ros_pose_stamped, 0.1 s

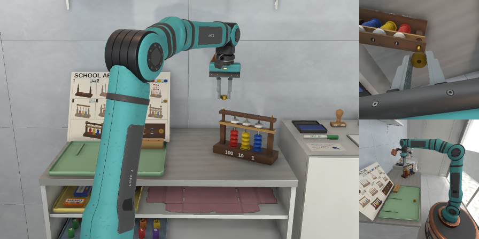R 766 -167 223, 0 0 -100, -14 99 0, 25. Camera -658 -412 599, 91 27 -31, 28 -96 0
pose: {position: {x: 0.7663, y: -0.1674, z: 0.2228}, orientation: {x: -0.070, y: 0.998, z: 0.000, w: 0.000}}
gripper: {position: 0.0248}

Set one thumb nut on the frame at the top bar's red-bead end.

pose: {position: {x: 0.7668, y: -0.1672, z: 0.2155}, orientation: {x: -0.070, y: 0.998, z: 0.000, w: 0.000}}
gripper: {position: 0.0000}
